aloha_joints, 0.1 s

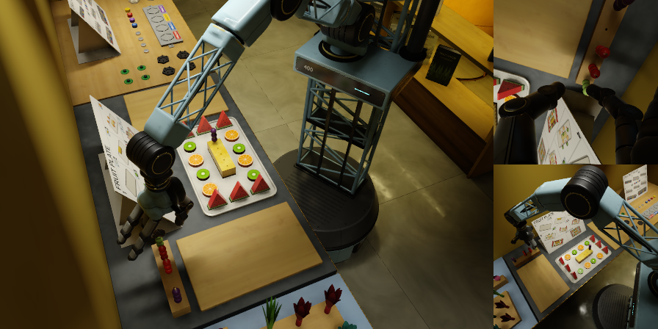R joints 1 53 -4 73 5 54 7, 881 -37 170, 0 2 -100, 97 -24 0, 33, tips 0 -29 176, 30 125 157, 0 27 179, -30 125 157. Torso joints 575. Base. Camera 1249 510 1129, -52 -41 -75, -62 79 0
[0.015, 0.923, -0.066, 1.277, 0.096, 0.944, 0.129, 0.21, 0.000, -0.029, 0.176, 0.030, 0.125, 0.157, 0.000, 0.027, 0.179, -0.030, 0.125, 0.157, 0.575, 0.000, 0.000, 0.000]

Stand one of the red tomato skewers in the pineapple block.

[0.007, 0.938, -0.078, 1.252, 0.104, 0.954, 0.167, 0.21, 0.000, -0.029, 0.176, 0.030, 0.124, 0.157, 0.000, 0.026, 0.179, -0.030, 0.125, 0.157, 0.575, 0.000, 0.000, 0.000]
